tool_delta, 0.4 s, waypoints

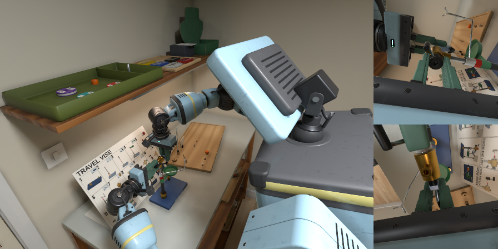R -115 559 722, 4 100 6, -89 1 46, 13. L -152 545 651, 48 1 88, -1 100 -1, 24. Base. Camera 782, -2 48 88, 100 4 0

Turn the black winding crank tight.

R500499500500501500487 L500499500501500500515
